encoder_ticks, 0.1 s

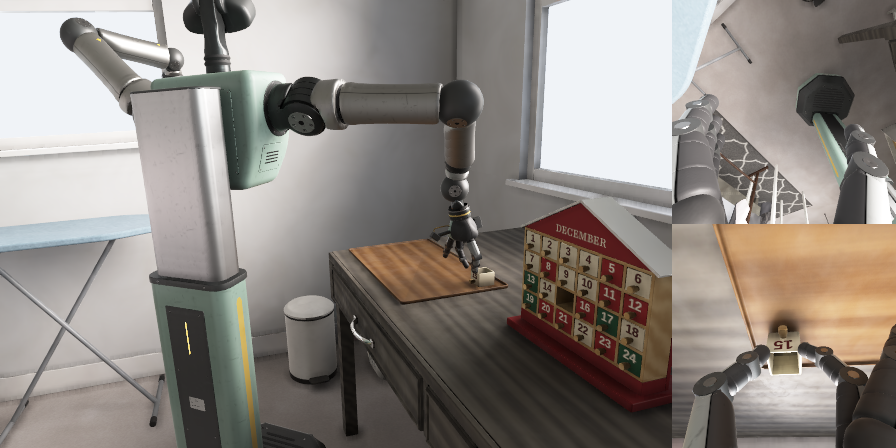R joints 40 91 -72 105 -55 -18 63, 362 -575 846, 11 -18 -98, 79 62 -2, 29, tips 0 -24 145, 23 102 130, 0 23 147, -23 102 129. L joints 8 132 0 125 -70 39 -141, 359 430 1197, 0 0 -100, 0 -100 0, 126, tips 0 76 145, 23 -74 147, 0 -74 147, -23 -74 147. Torso joints 795. Base. Camera -940 -756 1303, 88 41 -24, 40 -91 -5
2505,3082,1232,3245,1422,1838,2766,29,0,-24,145,23,102,130,0,23,147,-23,102,129,2138,3552,2049,3469,1251,2489,443,126,0,76,145,23,-74,147,0,-74,147,-23,-74,147,795,0,0,2048

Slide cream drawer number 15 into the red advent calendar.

2482,3057,1216,3206,1468,1838,2743,18,0,-20,145,23,102,130,0,17,147,-23,102,129,2138,3552,2050,3469,1251,2489,444,126,0,76,145,23,-74,147,0,-74,147,-23,-74,147,795,0,0,2048
